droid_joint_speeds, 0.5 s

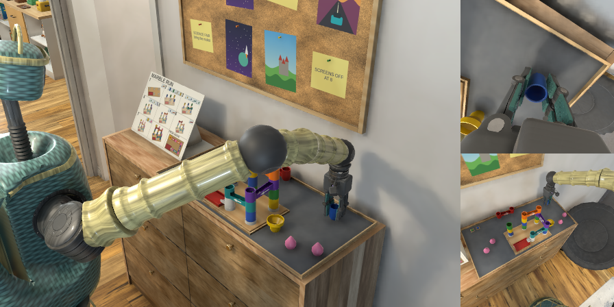R joints 126 37 25 78 -49 -62 5, 876 -452 50, 0 0 -100, 14 -99 0, 32. Torso joints 670. Base. Camera -244 -1204 1026, 57 66 -49, 75 -67 -3

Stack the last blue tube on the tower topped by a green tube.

[0.22, -0.11, 0.04, 0.24, 0.04, -0.07, 0.25, 1.00, 0.002, 0.000, 0.000, 0.000]
